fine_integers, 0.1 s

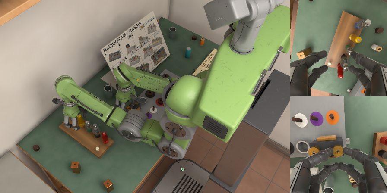R 451 57 127, 0 0 -100, 6 100 0, 18, tips 18 -18 146, 18 17 146, -18 6 142, -18 -6 142. L 551 282 184, 0 -1 -100, 33 -94 0, 50, tips 18 33 147, 18 -33 147, -18 -33 147, -18 33 147. Base. Camera -115 659 1341, 35 -47 -81, -79 -61 1
45093,5683,12667,-959,-31379,-27,1818,1829,-1762,14576,1842,1656,14578,-1842,556,14238,-1842,-562,14206,55148,28197,18426,30917,5269,-30,4995,1842,3315,14675,1842,-3281,14672,-1842,-3281,14672,-1842,3280,14673,0,0,0

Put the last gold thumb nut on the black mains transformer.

44828,4928,12583,-6832,-30640,-12,311,1859,-272,13975,1842,-547,13593,-1842,-528,13716,-1842,440,13705,55126,28178,18434,30925,5270,-38,5043,1842,3355,14649,1842,-3301,14695,-1842,-3300,14695,-1842,3300,14695,-2,0,-1
